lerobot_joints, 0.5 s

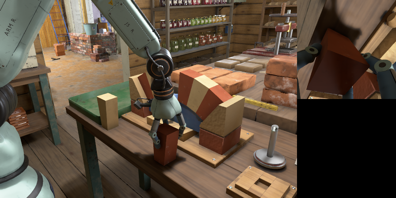R joints 33 20 117 20 28 -42, 375 -235 64, 15 -1 -99, 98 -12 15, 47, tips 0 -54 147, 16 13 149, -16 13 148. Torso joints 236. Base. Camera -146 -616 454, 69 62 -37, 65 -76 -4
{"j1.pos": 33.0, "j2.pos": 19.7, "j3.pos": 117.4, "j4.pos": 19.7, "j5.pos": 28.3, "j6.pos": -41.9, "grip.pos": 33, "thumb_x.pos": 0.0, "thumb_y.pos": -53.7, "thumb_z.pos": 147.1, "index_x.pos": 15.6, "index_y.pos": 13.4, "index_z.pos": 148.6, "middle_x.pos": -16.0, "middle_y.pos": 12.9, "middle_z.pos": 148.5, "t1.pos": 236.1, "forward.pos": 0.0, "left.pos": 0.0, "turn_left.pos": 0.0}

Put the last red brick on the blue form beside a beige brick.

{"j1.pos": 29.1, "j2.pos": 12.3, "j3.pos": 113.0, "j4.pos": 11.1, "j5.pos": 38.3, "j6.pos": -29.5, "grip.pos": 23, "thumb_x.pos": 0.0, "thumb_y.pos": -22.1, "thumb_z.pos": 141.2, "index_x.pos": 5.9, "index_y.pos": -2.5, "index_z.pos": 141.7, "middle_x.pos": -4.7, "middle_y.pos": -4.9, "middle_z.pos": 140.5, "t1.pos": 236.2, "forward.pos": 0.0, "left.pos": 0.0, "turn_left.pos": 0.0}
